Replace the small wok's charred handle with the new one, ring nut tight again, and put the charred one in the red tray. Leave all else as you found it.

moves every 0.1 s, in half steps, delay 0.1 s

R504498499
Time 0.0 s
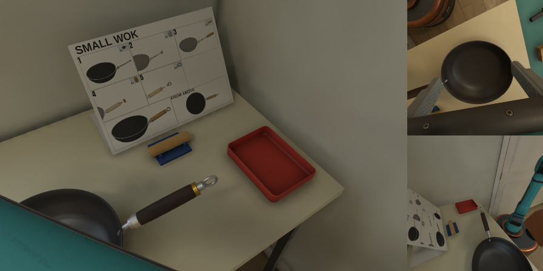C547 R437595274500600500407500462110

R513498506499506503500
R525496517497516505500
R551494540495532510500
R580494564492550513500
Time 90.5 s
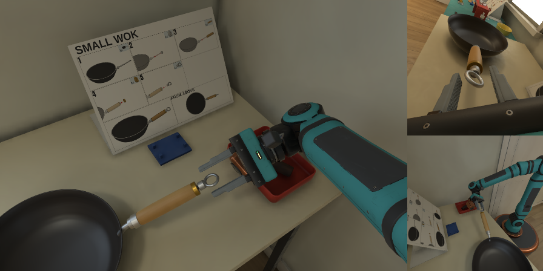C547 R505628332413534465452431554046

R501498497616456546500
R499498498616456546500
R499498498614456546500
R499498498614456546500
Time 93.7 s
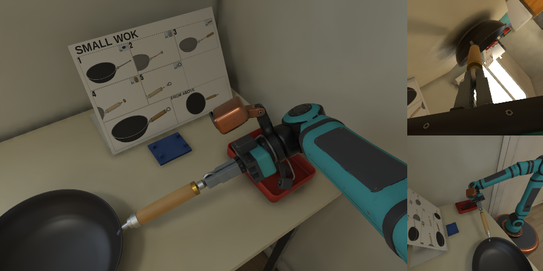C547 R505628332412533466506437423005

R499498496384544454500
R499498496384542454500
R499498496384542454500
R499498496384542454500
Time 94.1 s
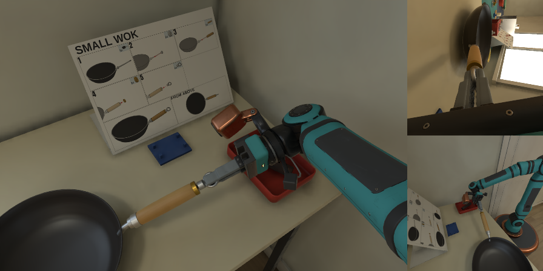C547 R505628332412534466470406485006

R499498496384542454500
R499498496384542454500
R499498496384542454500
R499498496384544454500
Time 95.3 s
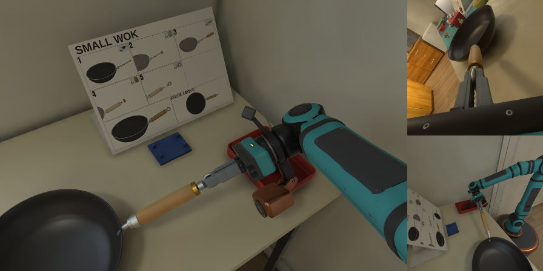C547 R505628332412534466499569573005

R499498498384544456500
R499498498384544456500
R499498498389542459500
R499498498423528471500
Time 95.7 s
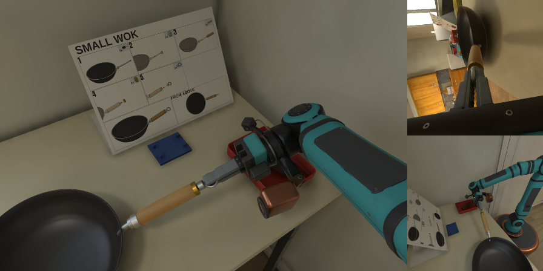C547 R505628332412534466533594508005

R499498498460514486540
R499498496488504496540
R501498496497500499526
hold
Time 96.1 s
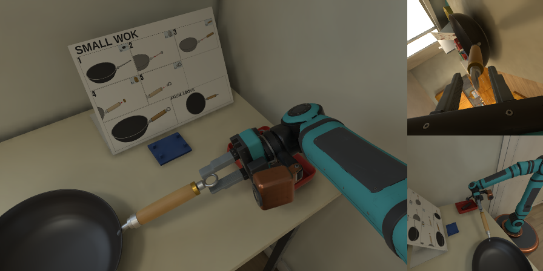C547 R505628332412534466540591489046

R499498498508496504500
R500498500539484516500
R499498498578470531500
R501498497604460541500
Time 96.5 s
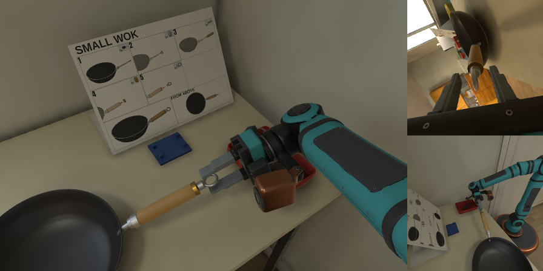C547 R505628332413534465532594511046

R499498498614456544500
R499498498616456544500
R499498498616456546500
R501498497616456546500
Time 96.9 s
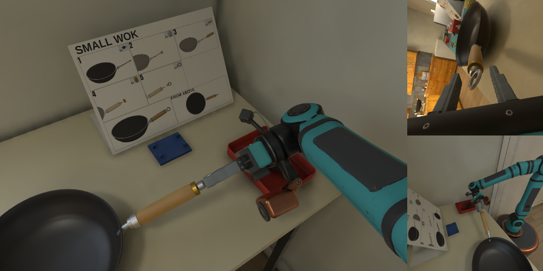C547 R505628332413534465496567574046

R501498497616456546500
R499498498616456544500
R499498498616456546500
R499498498616456546500
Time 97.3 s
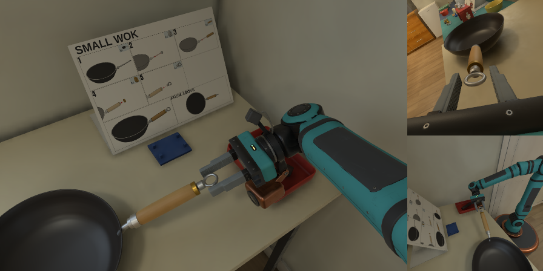C547 R505628332413534465462499593046

R499498498616456546500
R501498497616456546500
R501498497616456546500
R501498497616456546500
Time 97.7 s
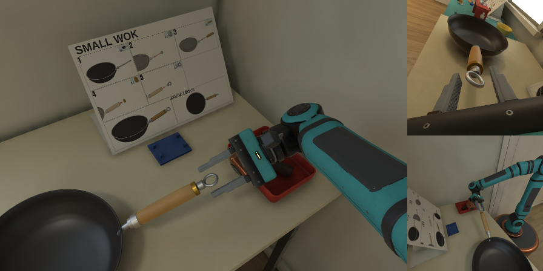C547 R505628332413534465452431554046

R499498498616456546500
R499498498616456546500
R499498498614456546500
R499498498614456546500
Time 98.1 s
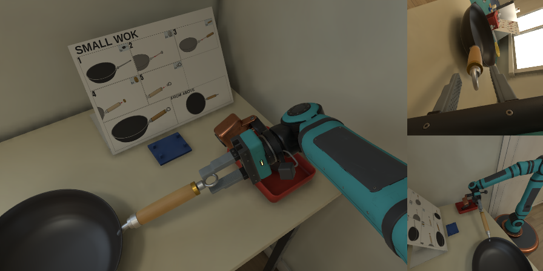C547 R505628332413534465470406482046

R499498498614456546500
R501498497616456546500
R501498497616456546500
R501498497616456546500
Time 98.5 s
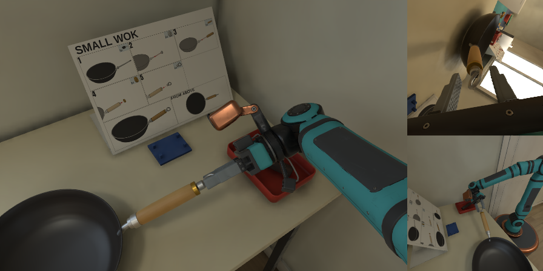C547 R505628332413534465507439421046

R499498498614456546500
R499498498614454546500
R499498498616454544500
R499498498616454544500
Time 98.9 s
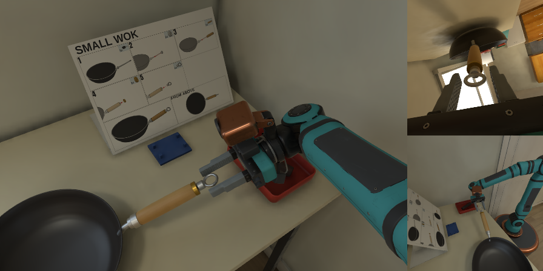C547 R505628332412534465540509409046

R499498498609458542500
R499498498576470532500
R499498498539484516500
hold
